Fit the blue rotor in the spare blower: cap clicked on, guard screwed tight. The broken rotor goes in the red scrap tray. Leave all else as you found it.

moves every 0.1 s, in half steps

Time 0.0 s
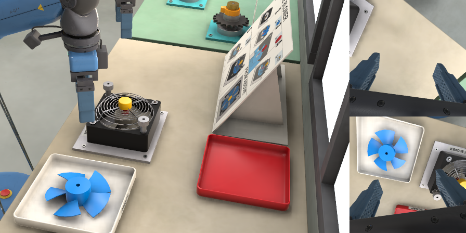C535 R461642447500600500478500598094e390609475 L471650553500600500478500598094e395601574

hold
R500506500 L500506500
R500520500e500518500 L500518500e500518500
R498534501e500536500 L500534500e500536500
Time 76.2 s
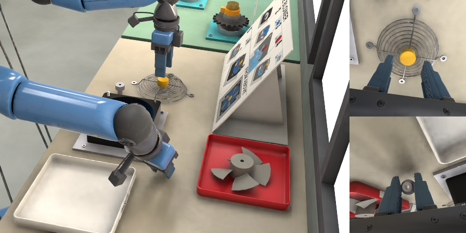C535 R503686452528585544416499555025e409621441 L500675542500600500529500596050e420620548

R500508500
R498508501
R498508501
R500508500500500500515
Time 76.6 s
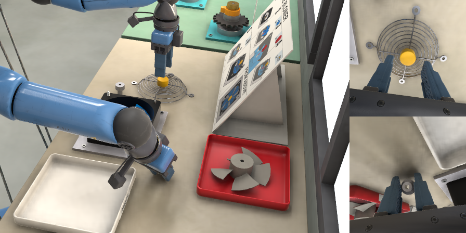C535 R503688452528585544416499555025e409621441 L500675542500600500529500596050e420620548

hold
hold
hold
hold
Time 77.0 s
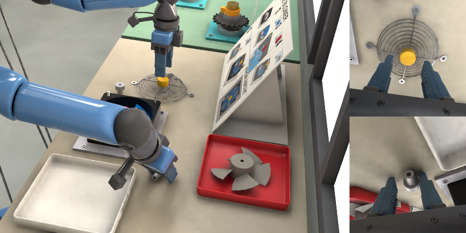C535 R503689452529585544416500555040e410621441 L500675542500600500529500596050e420620548

hold
R500494500
R500472500
R500448500
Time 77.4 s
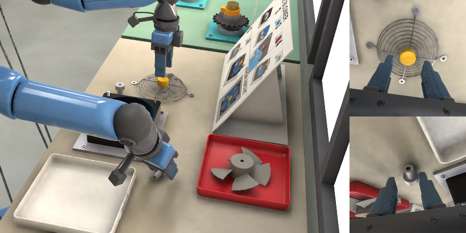C535 R503684452529585544416500555040e409621441 L500675542500600500529500596050e420620548

R500438500
R498444501496498505503
R499470503475498517500
R501496502452498533504
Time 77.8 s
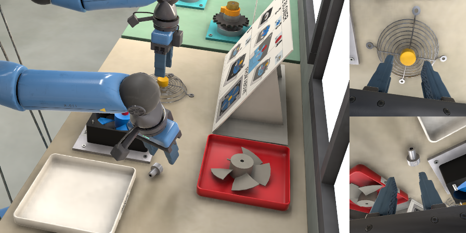C535 R503675452520592532416500554040e410621441 L500675542500600500529500596050e420620548

R503504501442496539500
R503502501445496537500
R502500499465498523500
R500498500488500507500
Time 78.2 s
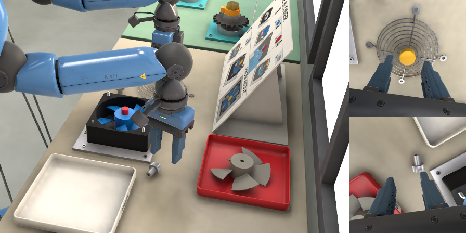C535 R503676452499600500415499553044e424620443 L500675543500600500529500596050e420620548

hold
hold
hold
R500500500
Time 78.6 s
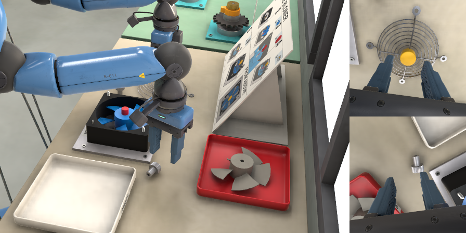C535 R503675452499600500415499553044e424620443 L500675542500600500529500596050e420620548

hold
hold
hold
R498500501500538500500
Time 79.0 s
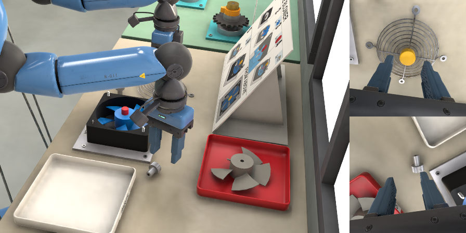C535 R503676452499600500415499553044e424620443 L500675543500600500529500596050e420620548

R497500502500576500497
R495500503499586498500
R495498503499586498500
R495500503500586500500
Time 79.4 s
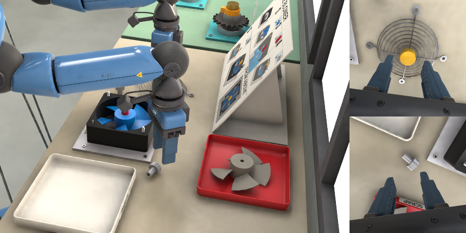C535 R502675452500600500470500595042e423620443 L500675542500600500529500596050e420620548

R493500504500588500500
R493500504500588500500
R495500503500588500500
R496500505500590500500
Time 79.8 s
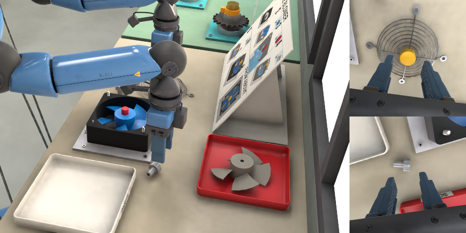C535 R501676453500600500537500593041e422620443 L500675542500600500529500596050e420620548

R496498505500590500500
R495498503500588500500
R495500503499588498500
R496500500487590498500
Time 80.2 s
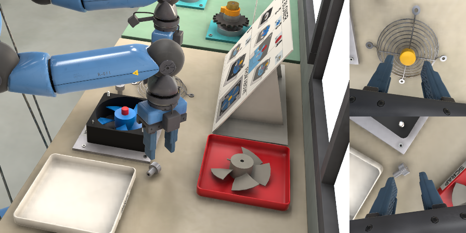C535 R500676454500600498588501547041e421620443 L500675542500600500529500596050e420620548

R495500496477590500500
R494498497474588499500
R492498498472588500500
R492498498472590500500
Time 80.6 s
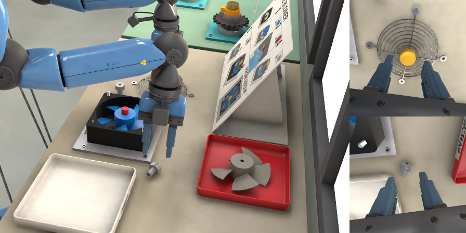C535 R498675453492597479598504480041e424619446 L500675542500600500529500596050e420620548

R492500498474584499500
R493520500484550500500
R496540500494516501500
R500546500
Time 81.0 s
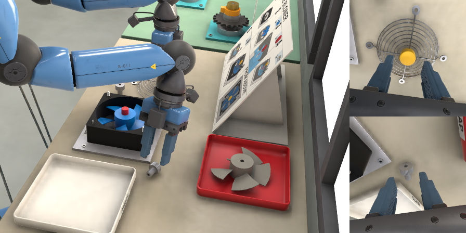C535 R497681453484595473587500450041e429618448 L500675542500600500529500596050e420620548

R500544500
R500532500
R500520500
R500514500
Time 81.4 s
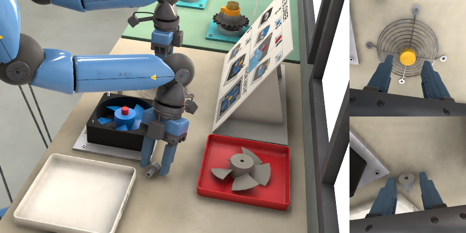C535 R497688453484595473587500450041e431618448 L500675542500600500529500596050e420620548

R500510500
R500506500
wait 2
R500498500500500500495
hold
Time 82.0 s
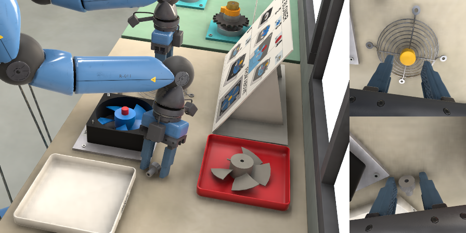C535 R497689453484595473587500450041e431618448 L500675542500600500529500596050e420620548

hold
hold
R500500500500500500495
hold
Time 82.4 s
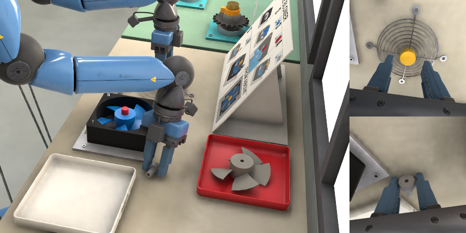C535 R497689453484595473587500450030e431618448 L500675542500600500529500596050e420620548

R498500501500500500495
hold
R500500500500500500495
hold
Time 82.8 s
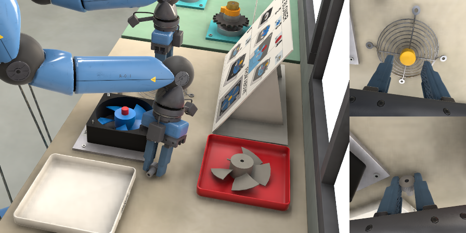C535 R497689453484595473587500450025e431618448 L500675542500600500529500596050e420620548

R500494500502500499495
R500472500
R499448498
R497438499
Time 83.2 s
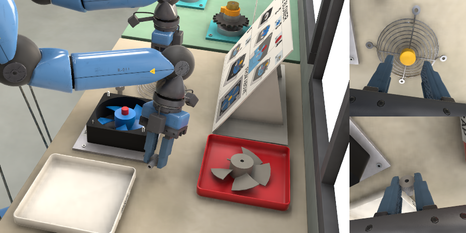C535 R497681453485595474587500450024e429618448 L500675542500600500529500596050e420620548

R498442501504500500500
R509466504531496489500
R516492504559490477500
R519500505570486473500
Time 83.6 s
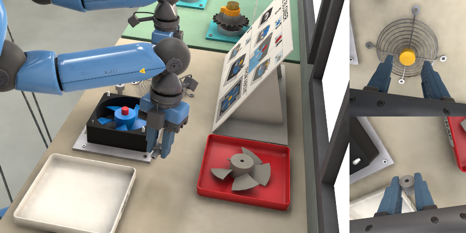C535 R500675454496600503590505456024e424620444 L500675543500600500529500596050e420620548

R519498505573486471500
R519496505573486471500
R517492506572486472500
R517490506572488472500
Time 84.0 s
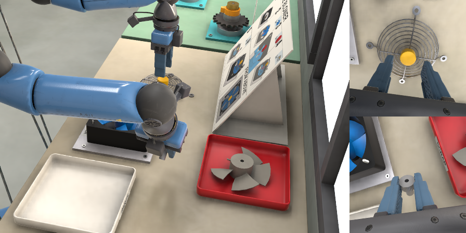C535 R503674455511586550595507468024e418621440 L500675542500600500529500596050e420620548

R518486503572488472500
R517484502570486473500
R513484499567488475500
R508488498544492484500
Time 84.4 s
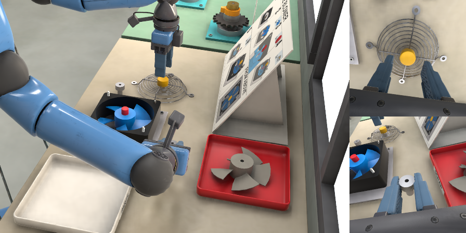C535 R507671455518540590598501480024e427619433 L500675542500600500529500596050e420620548

hold
hold
hold
R498498501
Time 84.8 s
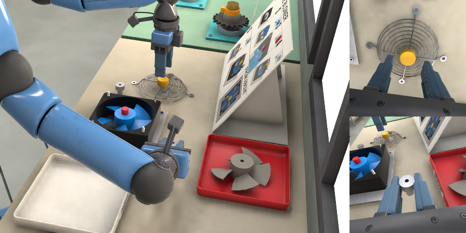C535 R507671455518538591598500481024e429618432 L500675543500600500529500596050e420620548

R500500500500500500490
R500518500
R500538500
R500546500
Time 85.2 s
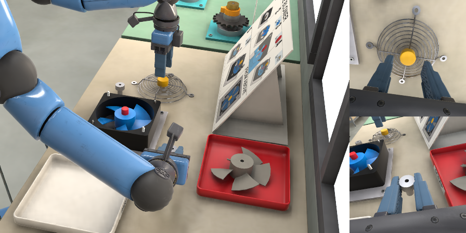C535 R507676455517537591598500481024e431617431 L500675542500600500529500596050e420620548

R500546500
R500534500
R500518500
R500510500
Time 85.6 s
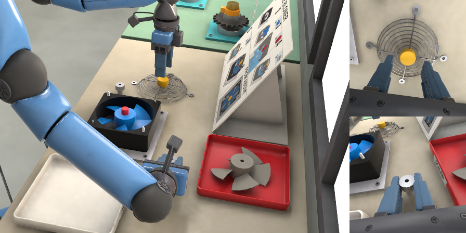C535 R507683455517537591598500481024e436615429 L500675542500600500529500596050e420620548

R500508500
R500508500
R500508500500500500516
hold
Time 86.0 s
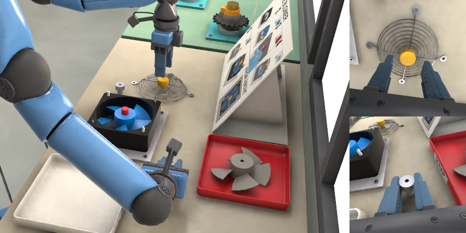C535 R507685455517537591598500481024e438615428 L500675542500600500529500596050e420620548

hold
hold
hold
hold
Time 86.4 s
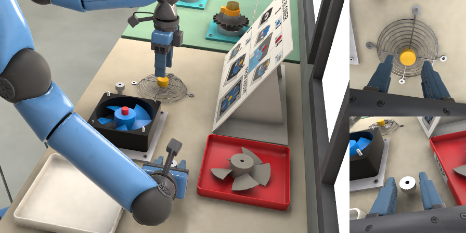C535 R507684455517537591598500481040e438615428 L500675542500600500529500596050e420620548

hold
R500478500
R500452500
R498440501
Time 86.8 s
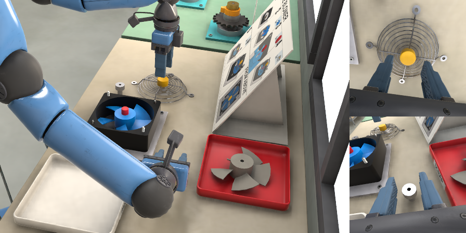C535 R507678455517538591598500481040e434616430 L500675542500600500529500596050e420620548

R498438501499500498500
R498464501475500505500
R501498502444500512503
R501512502430502515500
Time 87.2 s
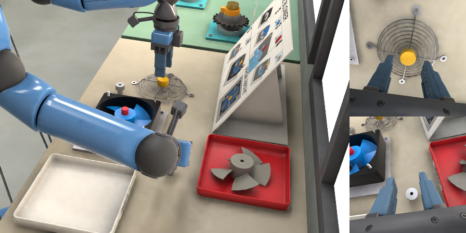C535 R507673455515563576598500481040e425619435 L500675542500600500529500596050e420620548

R499514498426502515500
R500512496426502515500
R501508495426502515500
R498506492426500515500
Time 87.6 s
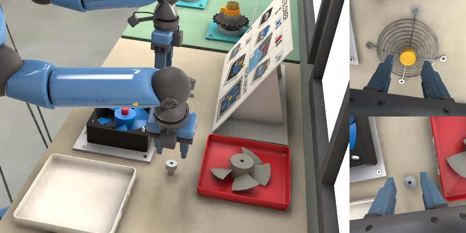C535 R507675455506595529598500479043e423620440 L500675542500600500529500596050e420620548

R499504491427500514500
R500500493450502510500
R499498498481500504500
R499500498
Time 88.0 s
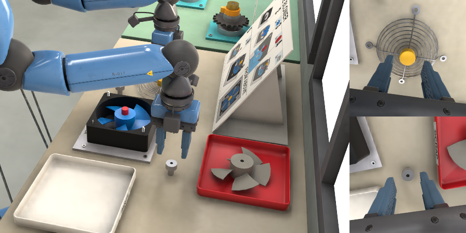C535 R507675454501600500598499479043e427619444 L500675543500600500529500596050e420620548

R499500498500500500500
hold
R500500500500496500500 L500500500
R498502501500462500500 L500512500
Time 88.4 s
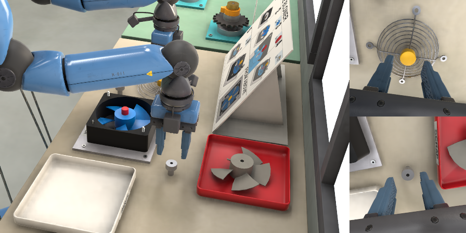C535 R507675454501600500599499484043e427619444 L500675542500600500529500596050e420620548

R498502501500420500500 L500524500
R500500500500398500500 L500532500
R501500497500394500500 L500534500
R499502498500394500500 L499528498
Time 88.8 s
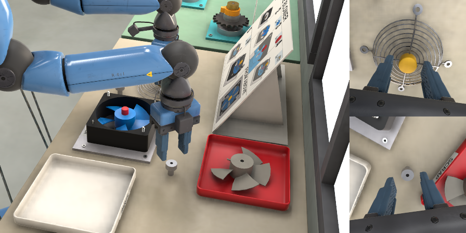C535 R507676453501600500582499558043e427619444 L500683542500600500529500596050e420620548

R499504498500394500500 L500520500
R499506498500394500500 L500510500
R499506498500392500500
R500506500500392500500
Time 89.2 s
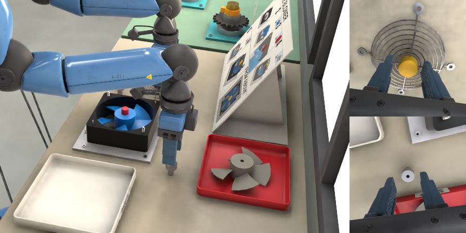C535 R507677453500600501513499599043e427619444 L500685542500600500529500596050e420620548

R500506500499394498500
R499506498499394498500
R499506498498394501500
R500506500498392501500
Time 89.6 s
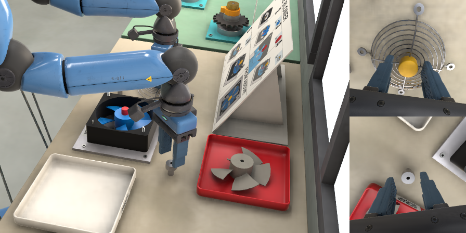C535 R507679453500600500436500577043e427619444 L500685542500600500529500596050e420620548

R500506500500396500500
R500518500500430500500
R500532500
R500530500500496500500
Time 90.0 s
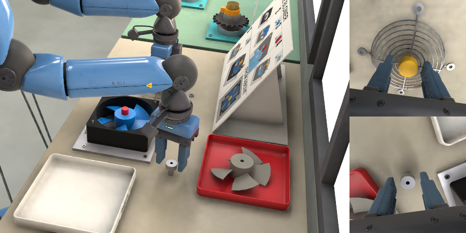C535 R507684453500600500410500544043e427619444 L500685542500600500529500596050e420620548

R500520500
R500510500
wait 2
L500500500500500500460
L500500500500500500460
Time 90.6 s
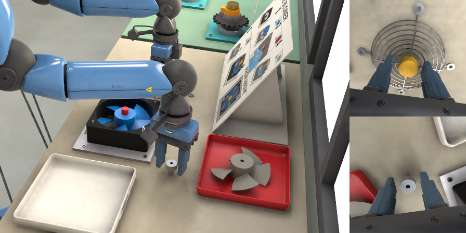C535 R507686453500600500410500544043e428619444 L500685542500600500529500596050e420620548

L500500500500500500460
hold
L500498500500500500462
hold
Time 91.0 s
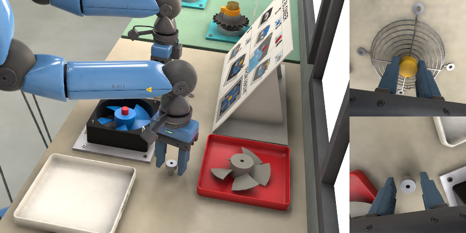C535 R507686453500600500410500544043e428619444 L500685542500600500529500596030e420620548

hold
L500488500
L500472500
L498448497500510500500
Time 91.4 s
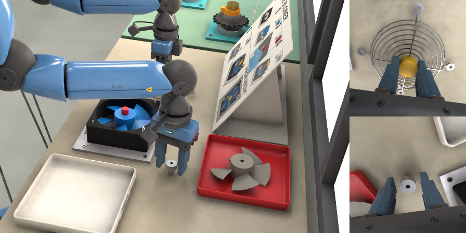C535 R507686453500600500410500544043e428619444 L500680542500600500530500596030e420620548

L494426490500522500500
L482422464500528500500
L469430435501530502500
L459456410501530502500
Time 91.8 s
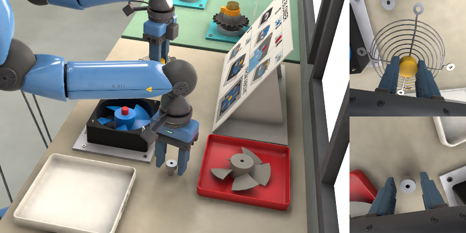C535 R507686453500600500410500544043e428619444 L496664532501600501549499587030e418620547

L454486397498530501500
L451500392498530501500
L451502392498530501500
L451502392498528501500
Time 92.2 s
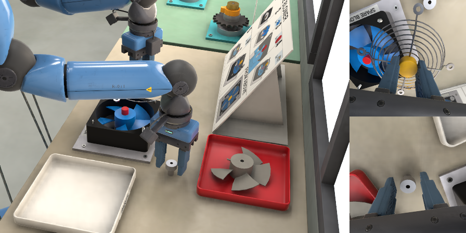C535 R507686453500600500410500544043e428619444 L485664508501600500568499573030e416621545

L452502394498528501500
L461502414498530501500
L475500441498530501500
L486500469500520500500
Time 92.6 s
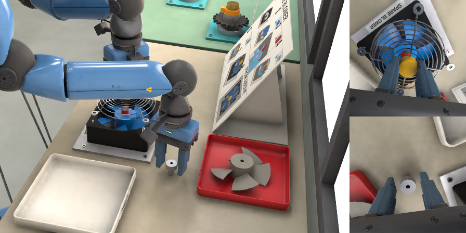C535 R507686453500600500410500544043e428619444 L478664491500600500582500557030e417620541

hold
hold
hold
hold
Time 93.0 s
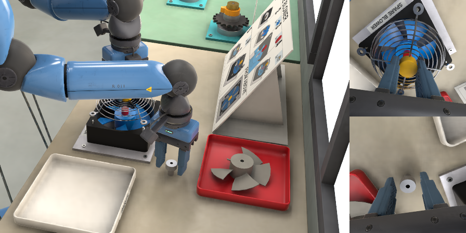C535 R507686453500600500410500544043e428619444 L478664491501600500583499556030e417620541

L499508498
L497516499
L498516501
L500514500
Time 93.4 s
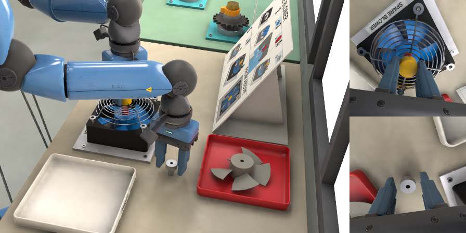C535 R507686453500600500410500544043e428619444 L478667491501600500583499556030e416620541

L500514500
L500512500
L500512500
L500510500
